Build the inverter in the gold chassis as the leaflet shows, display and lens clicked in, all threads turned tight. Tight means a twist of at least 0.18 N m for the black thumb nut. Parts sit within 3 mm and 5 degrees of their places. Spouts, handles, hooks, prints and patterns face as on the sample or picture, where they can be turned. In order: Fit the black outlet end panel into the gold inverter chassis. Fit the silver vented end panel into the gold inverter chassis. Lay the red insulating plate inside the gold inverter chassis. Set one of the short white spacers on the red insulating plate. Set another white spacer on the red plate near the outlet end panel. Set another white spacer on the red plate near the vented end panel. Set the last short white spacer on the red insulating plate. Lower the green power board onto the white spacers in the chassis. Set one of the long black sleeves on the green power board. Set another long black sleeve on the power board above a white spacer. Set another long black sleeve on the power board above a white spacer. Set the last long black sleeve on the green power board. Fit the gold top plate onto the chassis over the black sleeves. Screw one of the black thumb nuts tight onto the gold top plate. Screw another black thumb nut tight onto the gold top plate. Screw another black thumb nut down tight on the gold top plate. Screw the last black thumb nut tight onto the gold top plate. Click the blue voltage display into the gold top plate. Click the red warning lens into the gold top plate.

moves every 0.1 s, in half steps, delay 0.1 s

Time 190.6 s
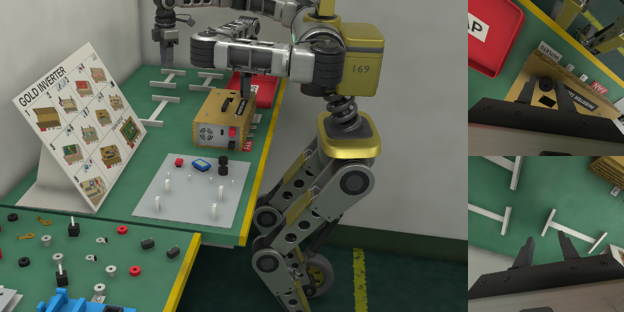C528 R448639679500600500546500411046e509589719 L514650644500600500541500409038e488594577

L500500500500414500500
L500500500500458500500
hold
hold
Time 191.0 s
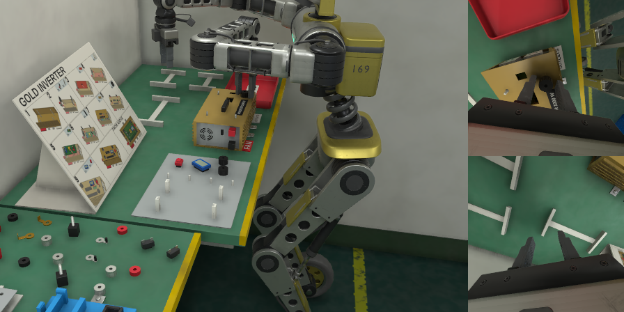C528 R448639679500600500546500411046e509589719 L514650644500600500580500440038e488594577

L500500500500502500462
hold
hold
hold
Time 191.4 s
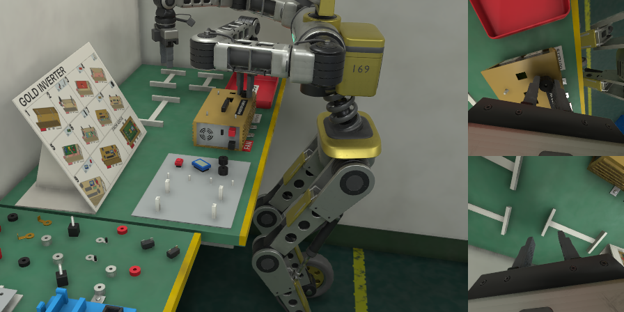C528 R448639679500600500546500411046e509589719 L514650644500600500579500439025e488594577

L500500500500524500500
L500500500500568500500e500494502
L500500500500600500500
L500500500500610500500
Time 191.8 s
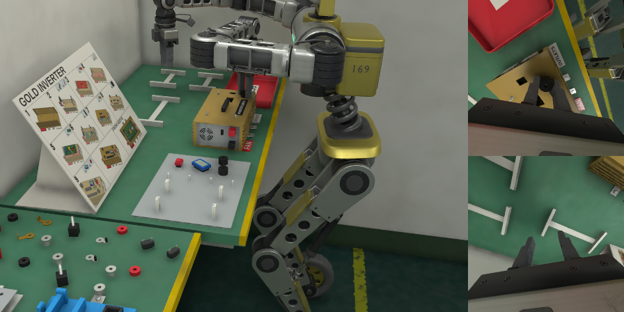C528 R448639679500600500546500411046e509589719 L514650644500600500546500411025e488594577

L500498500500612500500
L500498500500612500500
L500498500500586500500e500496502
L500498500500542500500
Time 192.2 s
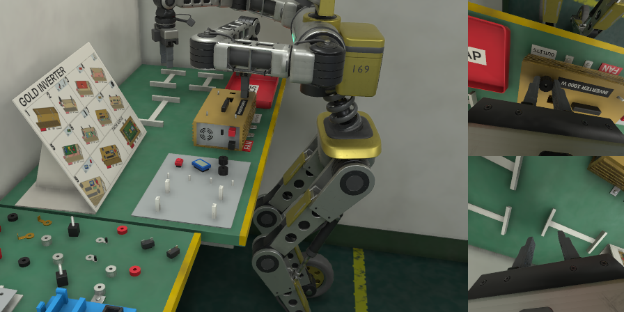C528 R448639679500600500546500411046e509589719 L514650644500600500469500405025e488594577

hold
hold
L500498500500546500500
L500498500500592500500
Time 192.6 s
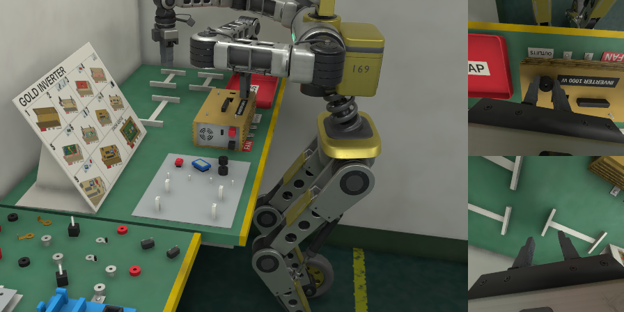C528 R448639679500600500546500411046e509589719 L514650644500600500446500416025e488594577

L500498500500610500500
L500498500500612500500e498496500
L500498500500612500500
L500498500500604500500
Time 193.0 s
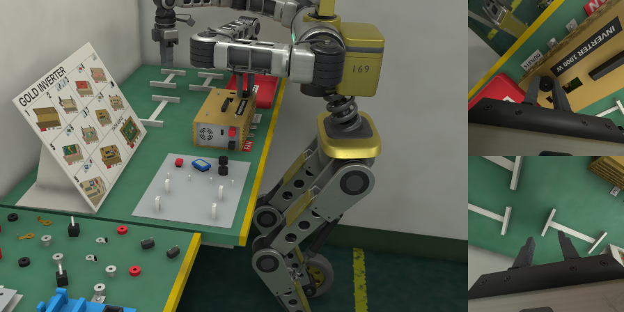C528 R448639679500600500546500411046e509589719 L514650644500600500404500473025e488594577

L500498500500564500500
L500498500500524500500
hold
hold
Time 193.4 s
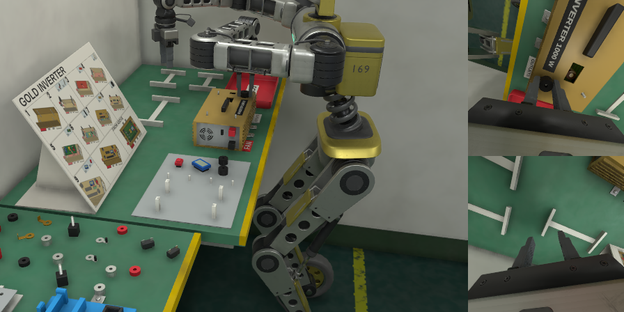C528 R448639679500600500546500411046e509589719 L514650644500600500400500502025e488594577

L500498500500546500500
L500498500500592500500e498494500
L500498500500608500500
L500498500500610500500
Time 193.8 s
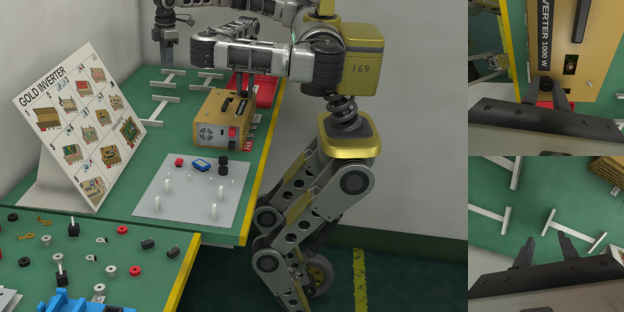C528 R448639679500600500546500411046e509589719 L514650644500600500415500553025e488593577

L500498500500612502500
L500498500500604502500
L500498500500566500500
hold
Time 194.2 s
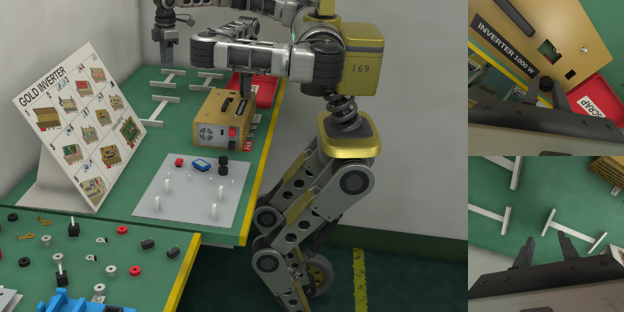C528 R448639679500600500546500411046e509589719 L514650644500600500469500595025e488594577

hold
hold
L500498500500546502500
L500498500500594502500
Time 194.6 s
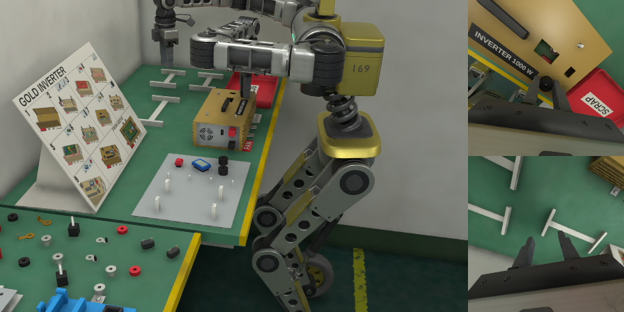C528 R448639679500600500546500411046e509589719 L514650644500600500484500599025e488594577

L500498500500610500500e498494500
L500498500500610502500
L500498500500612502500
L500498500500604500500
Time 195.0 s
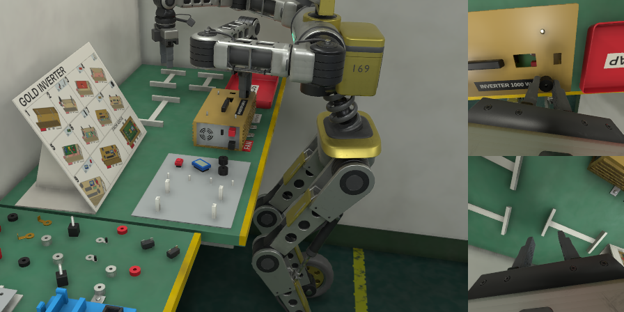C528 R448639679500600500546500411046e509589719 L514650644500600500562500579025e488593577

L500498500500566500500
hold
hold
hold
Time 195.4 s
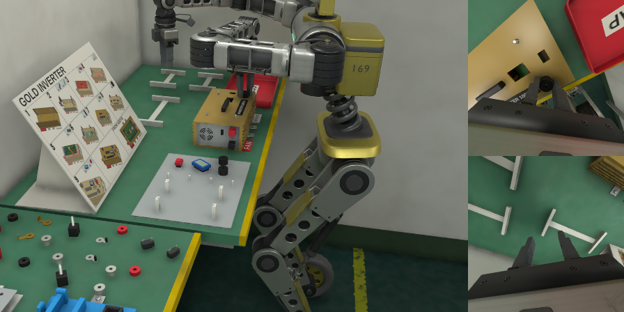C528 R448639679500600500546500411046e509589719 L514650644500600500582500558025e488594577

L500498500500532502500
L500498500500562502500
L500498500500572500500
L500498500500574500500
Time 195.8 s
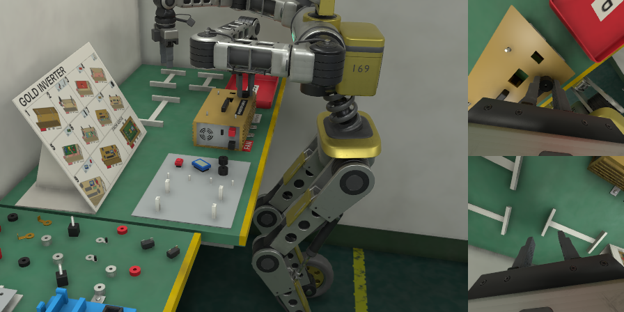C528 R448639679500600500546500411046e509589719 L514650644500600500597500525025e488594577

L500498500500574500500e498494500
L500498500500570500500
L500498500500544500500
hold
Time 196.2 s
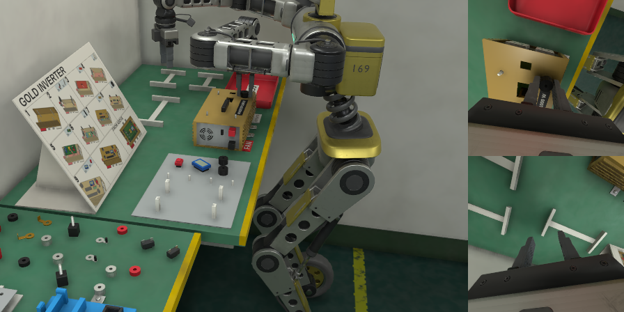C528 R448639679500600500546500411046e509589719 L514650644500600500598500478025e488593577

hold
hold
L500498500500500500513
hold
hold
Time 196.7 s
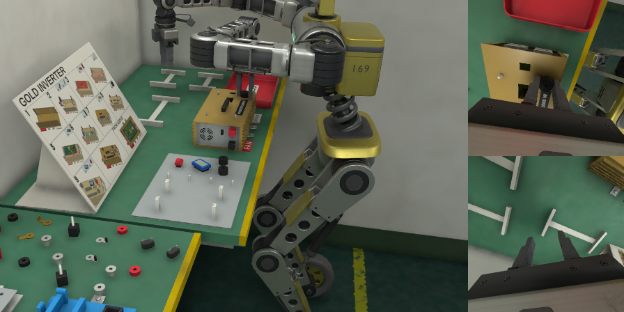C528 R448639679500600500546500411046e509589719 L514650644500600500597500477038e488593577

hold
L500500500500474500500
L500500500500430500500
L500500500500400500500
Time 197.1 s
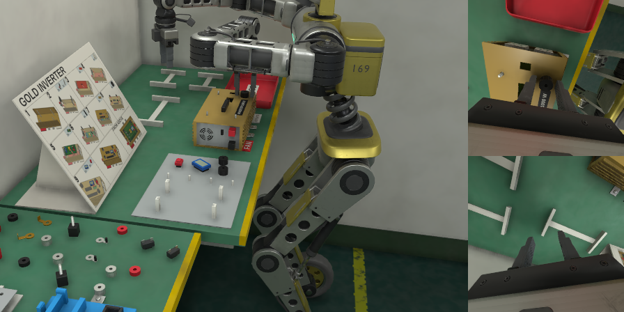C528 R448639679500600500546500411046e509589719 L514650644500600500600500501038e488593577

L500500500500390500500e498496500
L500500500500388500500
L500500500500388500500
L500500500500390500500
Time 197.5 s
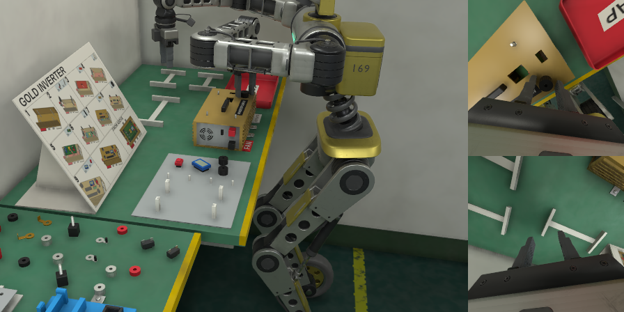C528 R448639679500600500546500411046e509589719 L514650644500600500574500568038e488593577

L500500500500390500500e498498500
L500500500500388500500
L500500500500388500500
L500500500500388500500
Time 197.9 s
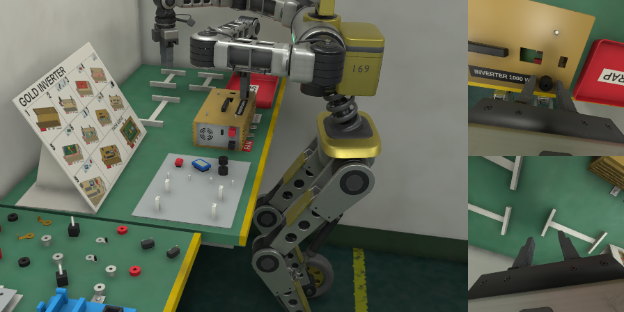C528 R448639679500600500546500411046e509589719 L514650644500600500500500600038e488593577

L500500500500388500500e498498500
L500500500500388500500
L500500500500388500500
L500500500500390500500
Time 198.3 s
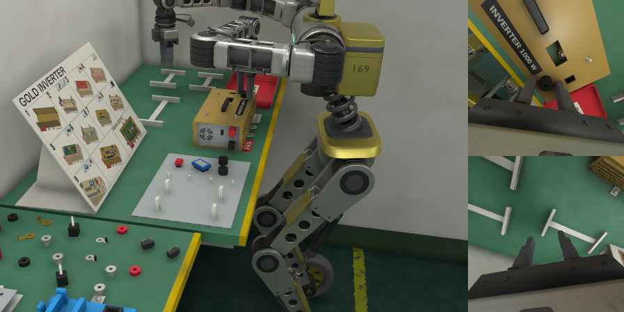C528 R448639679500600500546500411046e509589719 L514650644500600500425500566038e488594577

L500500500500390500500e498496500
L500500500500388500500
L500500500500388500500
L500500500500388500500
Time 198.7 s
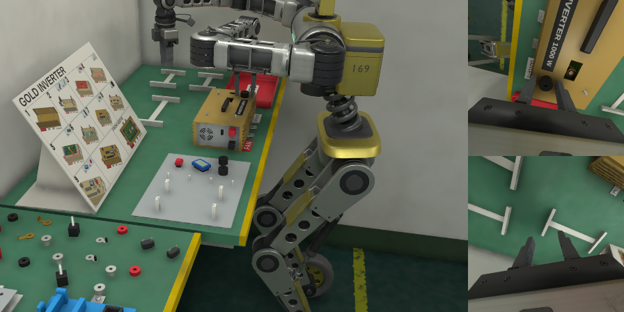C528 R448639679500600500546500411046e509589719 L514650644499600500402499479038e488593577

L500500500500388500500e498498500
L500500500502388500500
L500500500502390500500
L500500500500390500500
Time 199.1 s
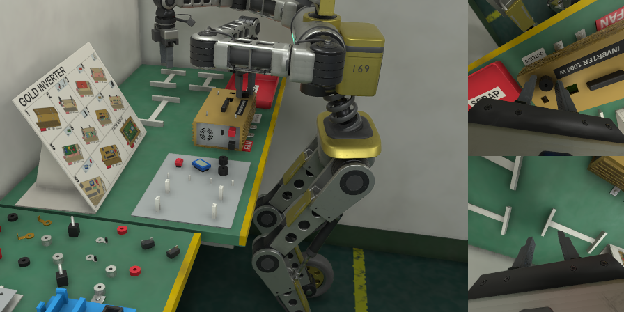C528 R448639679500600500546500411046e509589719 L514650644499600500442500419038e488594577

L500500500500388500500e498498500
L500500500500388500500
L500500500500388500500
L500500500502388500500e500500500
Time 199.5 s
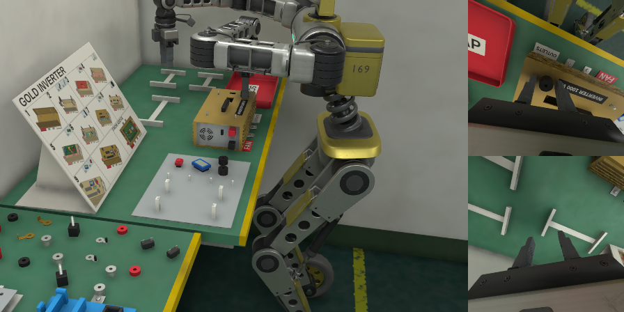C528 R448639679500600500546500411046e509589719 L514650644499600500521500402038e488594577

L500500500502388500500
L500498500500414500500
L500500500500458500500
L500500500
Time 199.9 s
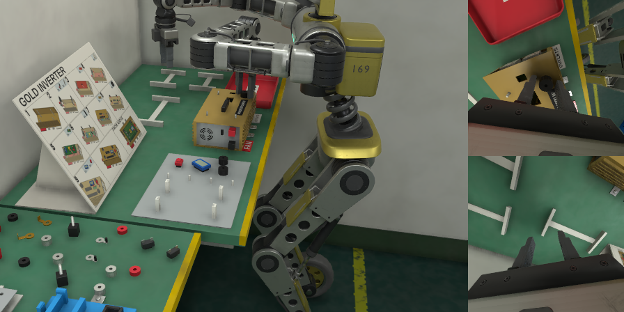C528 R448639679500600500546500411046e509589719 L514650644499600500579500438038e488594577

hold
L500500500500502500462
hold
hold
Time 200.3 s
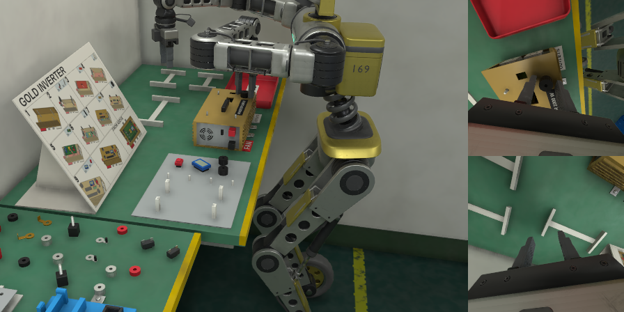C528 R448639679500600500546500411046e509589719 L514650644499600500579501439038e488594577

hold
hold
hold
hold
hold
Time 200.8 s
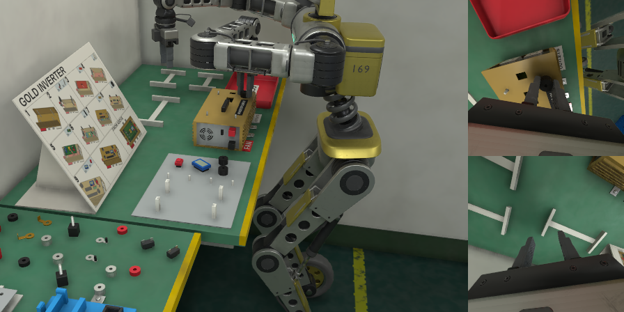C528 R448639679500600500546500411046e509589719 L514650644499600500579501439023e488594577

L500500500500524500500
L500500500500568500500
L500500500500600500500e500496502
L500500500500610500500
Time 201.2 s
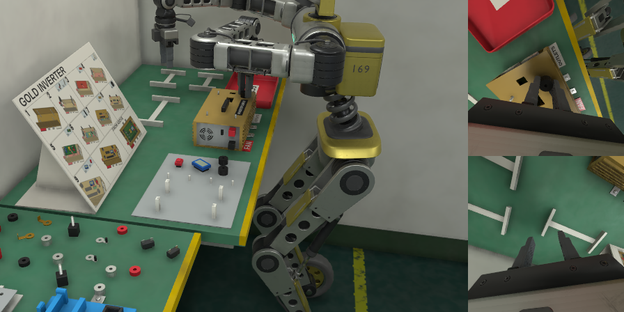C528 R448639679500600500546500411046e509589719 L514650644499600500546500411023e488594577

L500500500500612500500
L500500500498612500500
L500500500498586500500
L500500500500542500500
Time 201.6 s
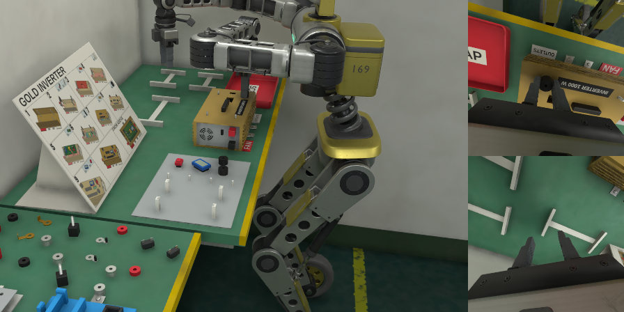C528 R448639679500600500546500411046e509589719 L514650644500600501469500405023e488594577

hold
hold
hold
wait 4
L500502500498546500500e498494502
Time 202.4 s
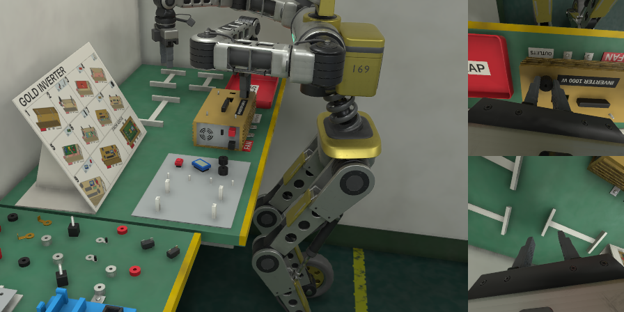C528 R448639679500600500546500411046e509589719 L514650644500600501467500406023e488594577

L500502500498594500500
L500500500498610500500
L500500500498610502500
L500500500498612502500
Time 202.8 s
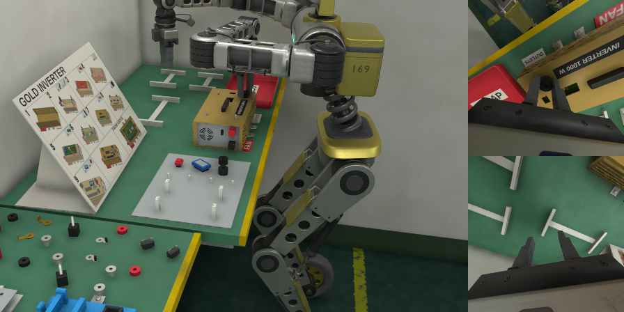C528 R448639679500600500546500411046e509589719 L514650644500600500411500454023e488594577

L500500500500604502500
L500500500500566502500e500494502
hold
hold
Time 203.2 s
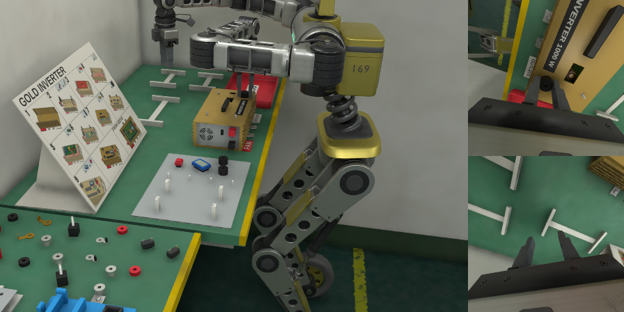C528 R448639679500600500546500411046e509589719 L514650644500600500400500502023e488593577

hold
L500500500500546502500
L500500500500592502500
L500500500500610502500
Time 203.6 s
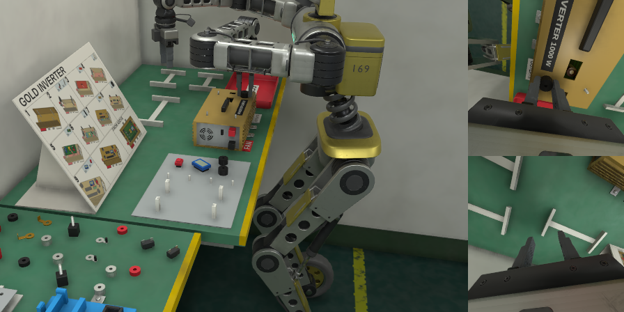C528 R448639679500600500546500411046e509589719 L514650644500600500410500544023e488594577

L500500500500612502500
L500500500500612502500
L500500500500604502500e498494502
L500500500500566502500
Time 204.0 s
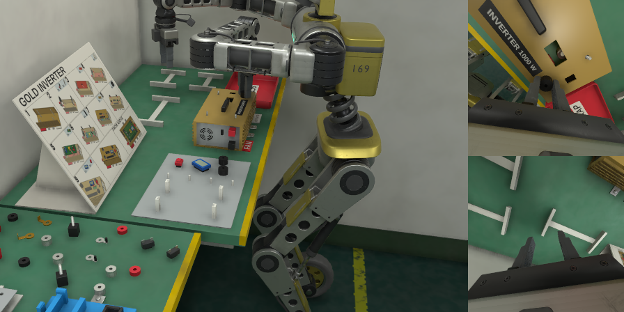C528 R448639679500600500546500411046e509589719 L514650644500600500461500592023e488594577

hold
hold
hold
L500500500500546502500
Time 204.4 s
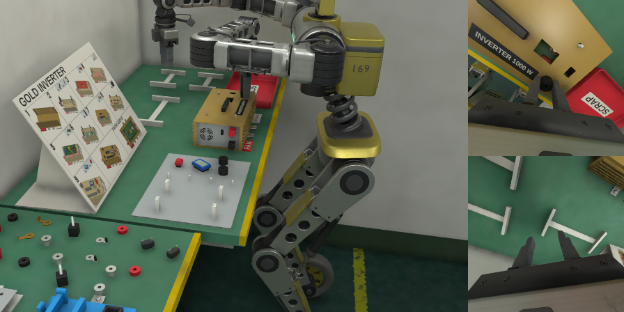C528 R448639679500600500546500411046e509589719 L514650644500600500475500597023e488593577

L500500500500592502500
L500500500500610502500
L500500500500612502500
L500500500500612502500e500494502
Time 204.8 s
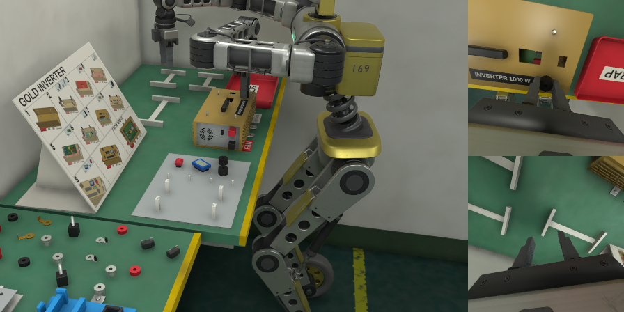C528 R448639679500600500546500411046e509589719 L514650644500600500544500590023e488594577

L500500500500604502500
L500500500500566502500
hold
hold
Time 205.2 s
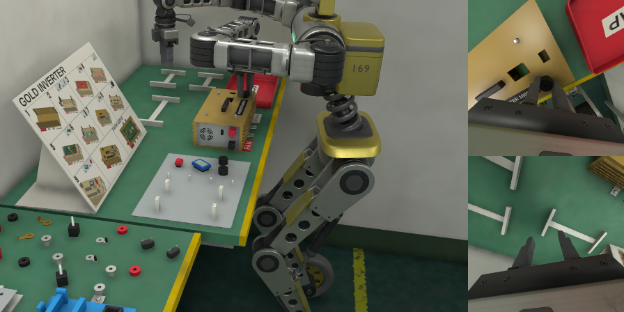C528 R448639679500600500546500411046e509589719 L514650644500600500582500557023e488593577

hold
L500500500500530502500
L500500500500562502500
L500500500500574502500
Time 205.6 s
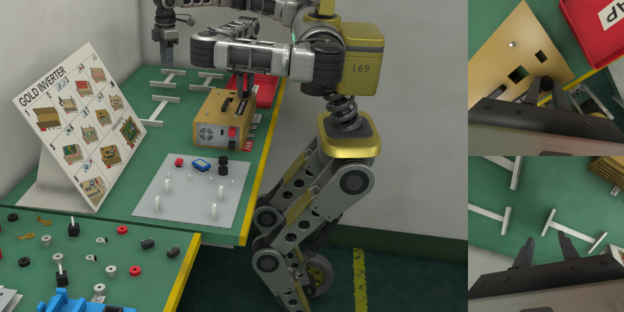C528 R448639679500600500546500411046e509589719 L514650644500600500593500538023e488593577

L500500500500574502500
L500500500500574502500
L500500500500570502500
L500500500502544502500
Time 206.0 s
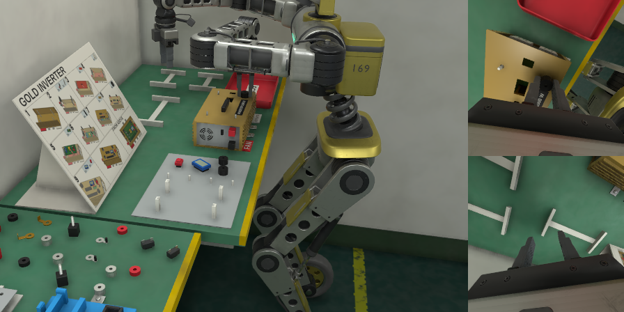C528 R448639679500600500546500411046e509589719 L514650644500600500599500485023e488594577

L500500500502518502500
hold
hold
L500500500502502502515
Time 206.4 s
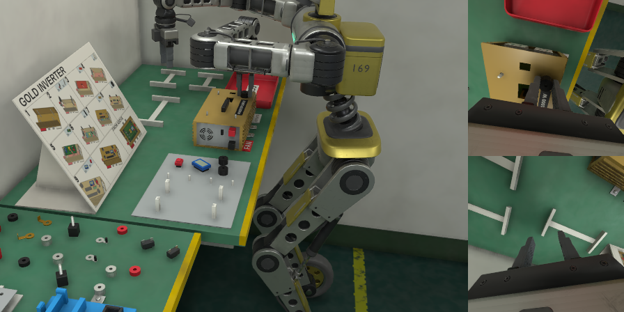C528 R448639679500600500546500411046e509589719 L514650644500600500598500479023e488594577

hold
hold
hold
L500500500500494500500
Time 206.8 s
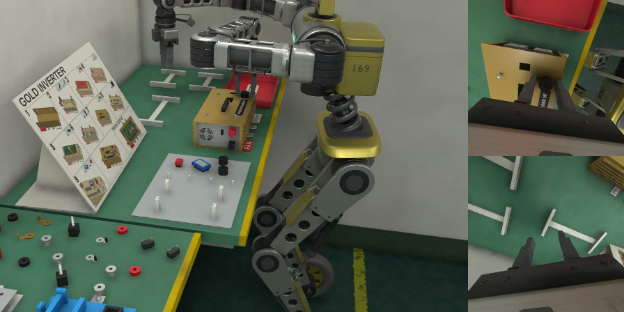C528 R448639679500600500546500411046e509589719 L514650644499600500598501478038e488594577

L500500500500454500500e500494502
L500500500500412500500
L500500500500392500500
L500500500500388500500
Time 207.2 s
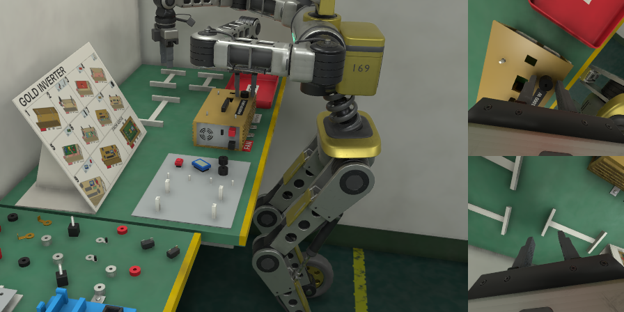C528 R448639679500600500546500411046e509589719 L514650644499600500595501531038e488593577

L500500500502388500500e498498498
L500500500502388500500
L500500500500388500500
L500500500500390498500
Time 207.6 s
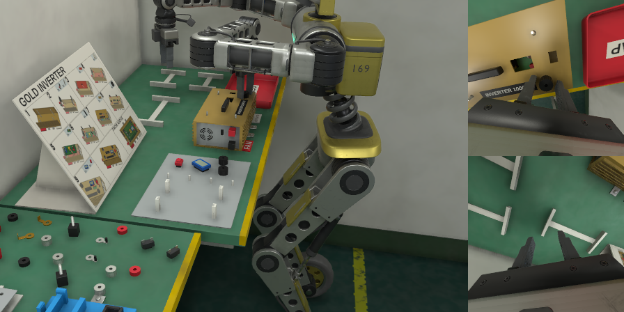C528 R448639679500600500546500411046e509589719 L514650644499600500540500592038e488593577

L500500500500390500500e500496502
L498500500500388500500
L500500502500388500500
L500500500500388500500
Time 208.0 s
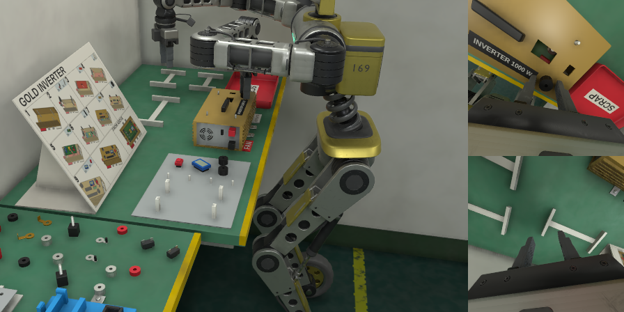C528 R448639679500600500546500411046e509589719 L514650644500600500459500591038e488593577

L500500500500388500500e498498498
L500500500500388500500
L500500500500390500500
L500500500502390500500
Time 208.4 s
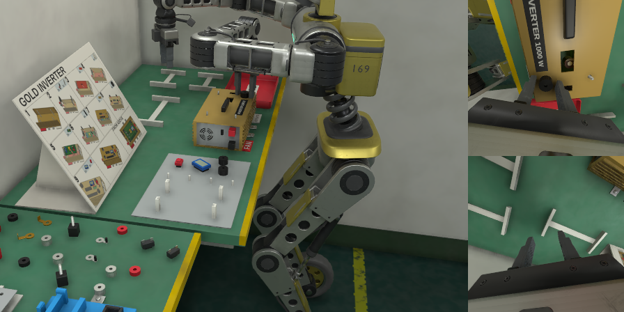C528 R448639679500600500546500411046e509589719 L514650644500600500405500531038e488593577

L500500500502388500500e498498498
L500500500500388500500
L500500500500388500500
L500500500500388500500
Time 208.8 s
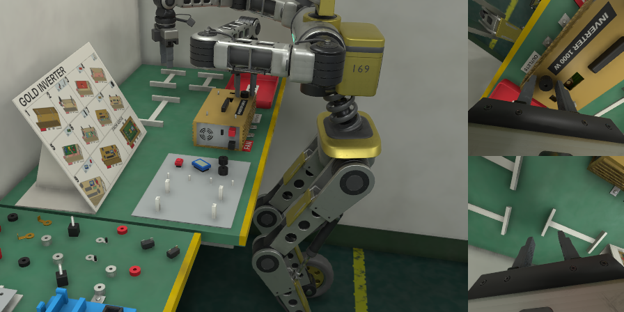C528 R448639679500600500546500411046e509589719 L514650644499600500414499450038e488593577

L500500500500388500500e498498500
L500500500502390500500
L500500500502390500500
L500500500500388498500e500500502
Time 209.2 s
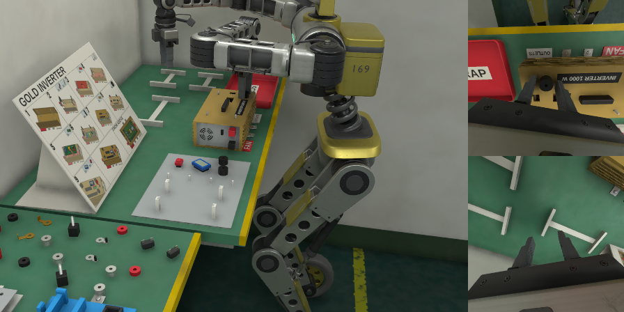C528 R448639679500600500546500411046e509589719 L514650644499600500479500402038e488594577

L500500500500388498500
L500500500500388500500
L500500500500388500500
L500500500500396500500
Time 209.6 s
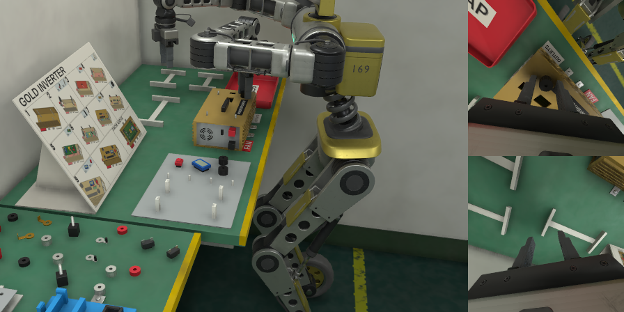C528 R448639679500600500546500411046e509589719 L514650644500600500559500419038e488594577

L500500500500436500500
L500500500500478500500
hold
L500500500500500500462
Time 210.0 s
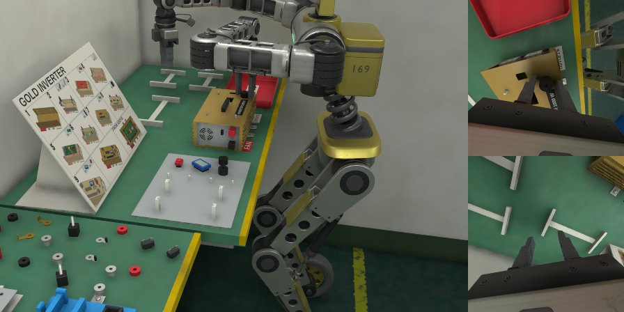C528 R448639679500600500546500411046e509589719 L514650644500600500580500439038e488594577

Le500492502
hold
hold
L500500500500506502500
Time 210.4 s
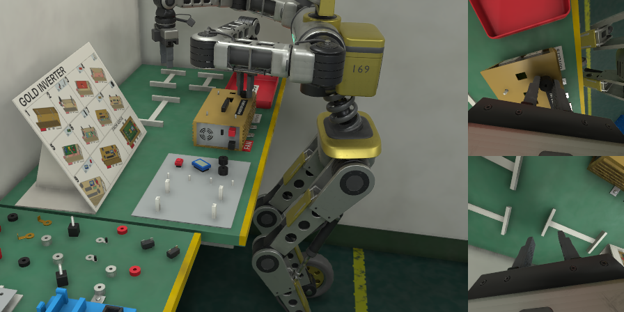C528 R448639679500600500546500411046e509589719 L514650644500600500580500439025e488593577

L500500500500534502500
L500500500500560500500
L500500500500546500500
L500500500500520500500
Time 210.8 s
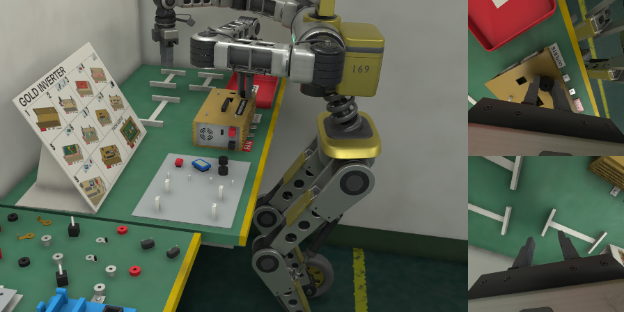C528 R448639679500600500546500411046e509589719 L514650644500600500561500421025e488594577

hold
hold
L500500500502506500511
hold
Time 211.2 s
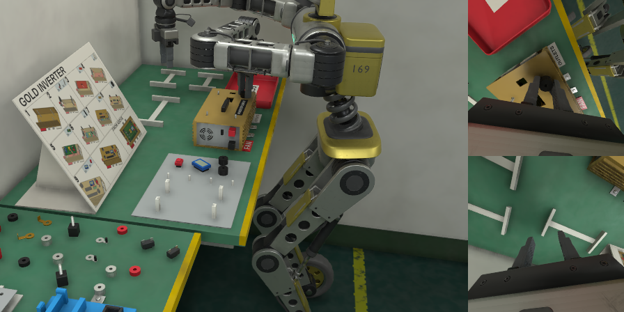C528 R448639679500600500546500411046e509589719 L514650644500600500559500419036e488594577

hold
hold
L500496500
L500484500
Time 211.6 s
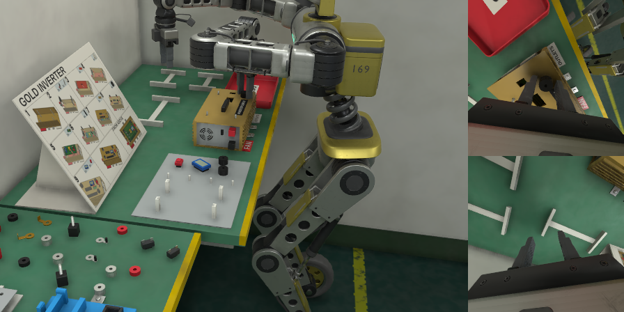C528 R448639679500600500546500411046e509589719 L514650644500600500558500419036e488594577

L500470500500500500504
L500458496
L498454488498498500500
L495470466498494500500
